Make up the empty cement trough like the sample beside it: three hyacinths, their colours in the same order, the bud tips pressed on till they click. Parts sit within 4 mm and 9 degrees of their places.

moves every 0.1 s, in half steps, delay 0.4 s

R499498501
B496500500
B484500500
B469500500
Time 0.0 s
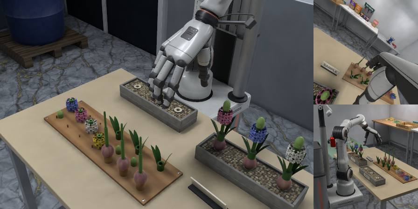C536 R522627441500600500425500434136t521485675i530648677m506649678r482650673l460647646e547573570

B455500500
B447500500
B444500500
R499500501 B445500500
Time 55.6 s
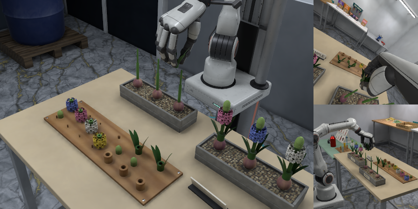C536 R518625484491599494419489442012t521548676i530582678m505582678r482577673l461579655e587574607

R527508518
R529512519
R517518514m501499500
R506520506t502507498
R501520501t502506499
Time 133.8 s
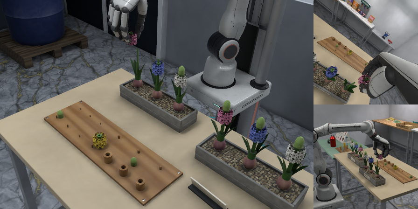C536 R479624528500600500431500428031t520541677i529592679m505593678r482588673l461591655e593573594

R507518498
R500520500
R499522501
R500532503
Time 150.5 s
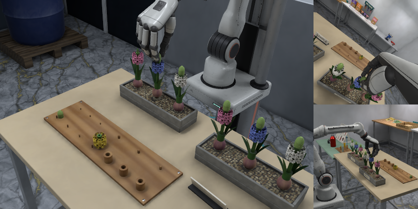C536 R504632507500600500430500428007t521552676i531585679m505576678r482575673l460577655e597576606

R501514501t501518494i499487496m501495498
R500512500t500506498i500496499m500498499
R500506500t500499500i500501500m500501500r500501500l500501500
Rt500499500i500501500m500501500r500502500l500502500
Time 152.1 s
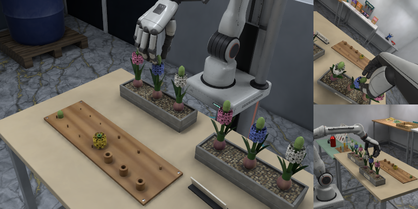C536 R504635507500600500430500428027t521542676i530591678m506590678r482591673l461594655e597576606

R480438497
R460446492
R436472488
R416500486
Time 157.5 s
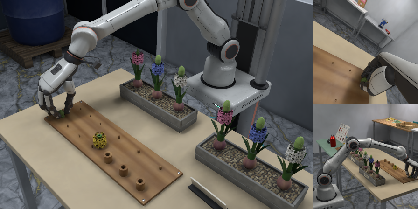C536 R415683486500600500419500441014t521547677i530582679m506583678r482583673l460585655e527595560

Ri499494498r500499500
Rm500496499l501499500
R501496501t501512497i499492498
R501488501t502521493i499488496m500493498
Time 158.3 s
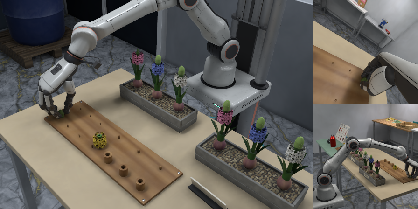C536 R415683486500600500419500441011t521549676i530581678m506582678r482576673l461579655e527595560

R548426530500496500500r500499500
R560426539500494500500i498484494
R564432543501494499500
R570438546500494497500
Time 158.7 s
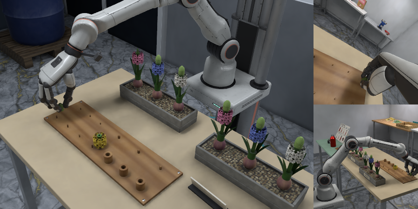C536 R417674488500600500419500441008t522552675i530580678m506583678r482576673l461579655e530592561

R574442547500492497500
R574444547503492497500
R576446549503492497500
R577448550500492497500
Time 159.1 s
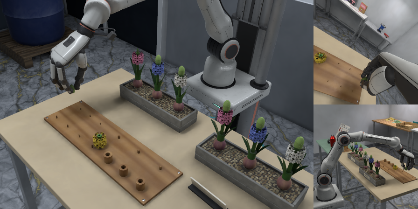C536 R429659495499600500421499439008t522552676i530580678m505583678r482575673l461578655e543582569

R576452551500494497500
R576454551503494497500
R578454551503494497500
R578454551501494496500
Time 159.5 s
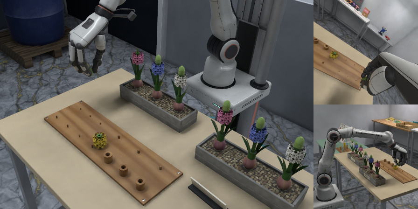C536 R445646506499600500425499434008t522552676i530580678m505583678r482575673l461578655e559575579

R577458550501494496500
R568464544
R558470537503496497500
R539480526t502526491m501488495
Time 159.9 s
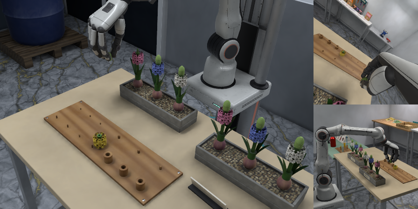C536 R459637515498600499427498431008t522552676i530580678m505583678r482575673l461578655e576572587

R523488517
R510496507
R503498503
hold
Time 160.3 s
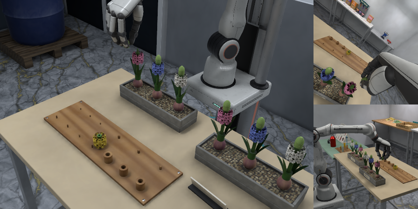C536 R476628526499600499430499429008t522552676i530580678m505583678r482575673l461578655e591573594

hold
hold
hold
hold
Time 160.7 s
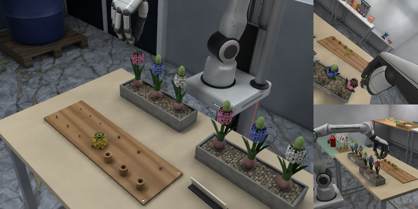C536 R480627528499600500430500428008t522552676i530580678m505582678r482575673l461578655e594574595

R501498501
R503498500
R510500498
R518502496
R527506493
R531510491
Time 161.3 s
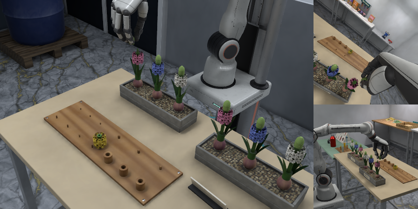C536 R480626528500600500430500428008t522552676i530580678m505582678r482575673l461578655e594574595

R521514495
R507516498
R500516500
R500514500
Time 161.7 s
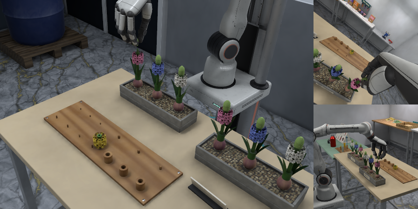C536 R483627527500600500430500428008t522552676i530580678m505583678r482575673l461578655e596574596

hold
hold
hold
hold
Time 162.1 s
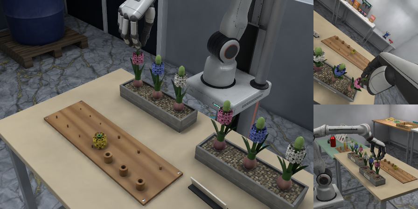C536 R486631527500600500430500428008t522552676i530580678m505582678r482575673l461578655e598575598

R499500501t501526490m501487494
R499502501
hold
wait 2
R500506500t502531487i498480492m501486493
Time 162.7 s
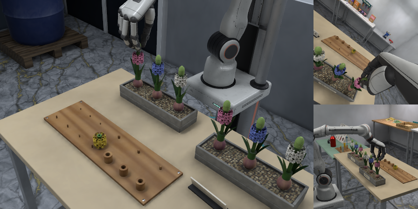C536 R486632527500600500430500428008t522552676i530580678m505582678r482575673l461578655e598575598

R500512500t502532487m501485493
R500514500
R500514500i499479492
R501514501
R501518501
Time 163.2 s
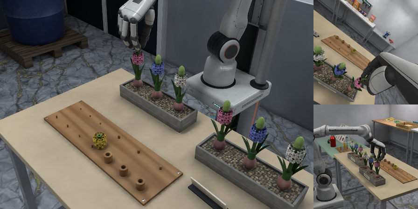C536 R486633527500600500430500428008t522552676i530580678m505582678r482575673l461578655e598575598

R499522501
R500526503
R501526501t504534486m502489496
hold
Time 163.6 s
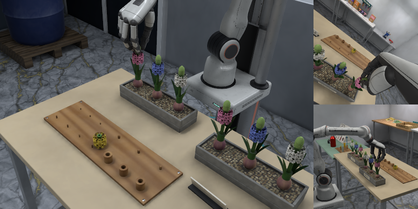C536 R486635526499600500430500428007t521552676i530579678m505582678r482575673l461578655e598575598

hold
R500512503
R500500503
R500492500
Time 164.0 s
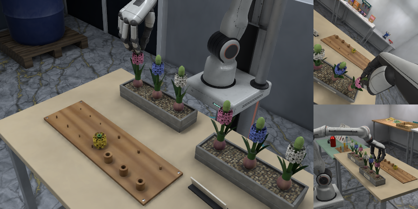C536 R486635526499600500430499428007t521553676i530580678m505583678r482575673l461578655e599575598

R500486500
R500486500m501486494
R500490500
hold
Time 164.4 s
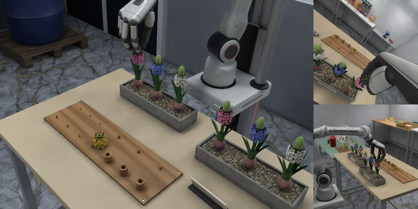C536 R486634527500600500430500428008t521553676i530580678m506584679r482575673l461578655e599575598

hold
hold
hold
hold
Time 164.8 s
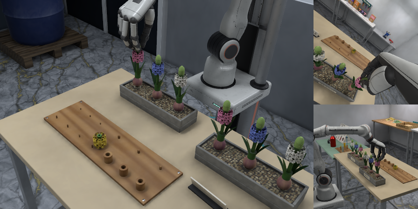C536 R486632526500600500430500428007t521553676i530580679m506584679r482575673l461578655e598575598

R500506503
R500514503t503525490i498485494m500490495
R500512500t501509497i499495498m500496498
R500506500t500499500i500501500m500501500
Rt500499500m501501500r500502500l500502500
Rt500498500i500501500m501502500r500503500l500503500
Rt500498500i500502500m501502500r500504500l500504500
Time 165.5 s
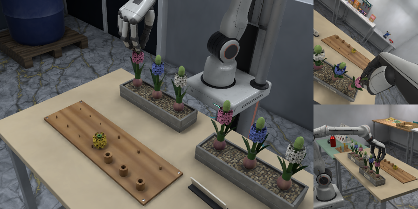C536 R486634527500600501430500428008t521553676i530580679m505584679r482575673l461578655e598575598

Rt500495500i500507500m500505500r500507500l500507500
R500500500t500491500i500510499m500507499r500512500l500510500
Rt500494500i499507499m500504498r500511500l500511500
Ri499502500m500500499
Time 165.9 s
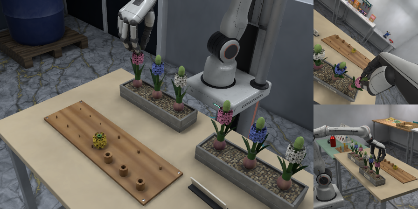C536 R486635527500600500430500428012t521551676i530582679m506586679r482576673l461580655e598575598

R500498500t500497501i500502500m500501500r500506500l500506500
R500490500t500492501i500507500m500507500r500509500l500509500
R501478501t500487500i500513500m500513500r500514500l500514500
R500462503t500484500i500515500m500515500r500515500l500516500
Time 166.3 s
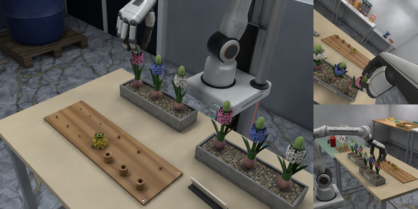C536 R486635527500600500430500428028t521543676i530591678m506592678r482588673l461590655e598575598

R497444503
R489430511
R478422523
R465426533
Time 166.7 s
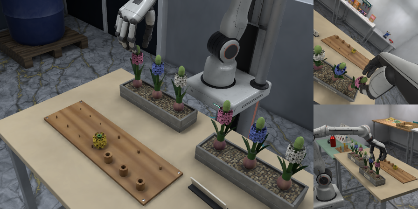C536 R486633526500600500430500428043t521535677i530599678m506599678r482599673l461602655e598575598

R459438539
R459450539
R466464532
R476478524
